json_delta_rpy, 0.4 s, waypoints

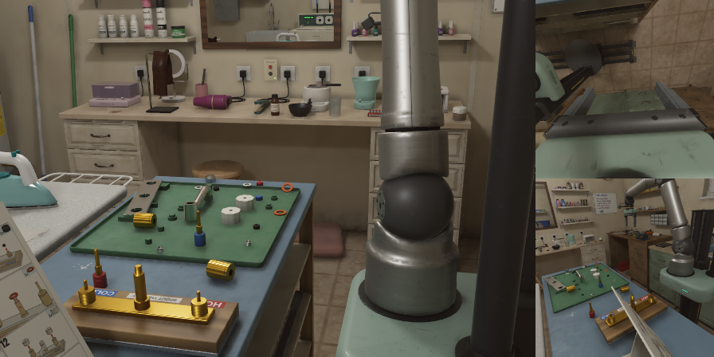R 71 -487 315, 0 0 -100, 0 -100 0, 110. Base. Camera 55 849 538, 24 -92 -32, -97 -24 -3

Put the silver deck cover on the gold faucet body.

{"arm": {"position": {"x": -0.3, "y": 0.1, "z": 0.0}}, "base": {"forward": 1.8, "left": -123.6, "turn_left": 0.0}}
